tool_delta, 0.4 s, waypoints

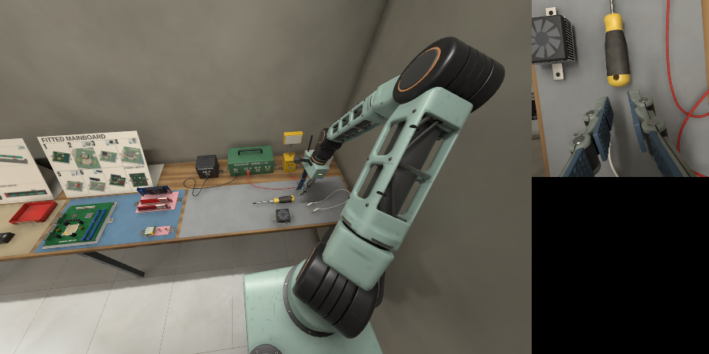R 160 662 477, -24 97 -6, -26 0 97, 22. Camera 751, 0 77 64, 100 0 0

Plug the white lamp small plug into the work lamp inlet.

R455459494507501470500
